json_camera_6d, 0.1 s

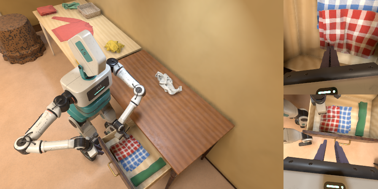R -283 389 1285, 26 43 86, 58 64 -50, 30. L -133 364 1592, 15 51 84, -61 72 -33, 2. Base. Camera 2118, 3 -64 -77
{"right": {"position": [-0.283, 0.389, 1.285], "rotation": [0.768, -0.635, 0.082, 0.584, 0.642, -0.497], "gripper": 0.030}, "left": {"position": [-0.133, 0.364, 1.592], "rotation": [0.775, 0.469, -0.423, -0.613, 0.718, -0.328], "gripper": 0.002}, "base": [0.000, 0.000, 0.000]}

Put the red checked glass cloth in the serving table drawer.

{"right": {"position": [-0.283, 0.389, 1.285], "rotation": [0.768, -0.635, 0.082, 0.584, 0.642, -0.497], "gripper": 0.030}, "left": {"position": [-0.128, 0.361, 1.599], "rotation": [0.729, 0.516, -0.450, -0.662, 0.698, -0.272], "gripper": 0.000}, "base": [0.000, 0.000, 0.000]}
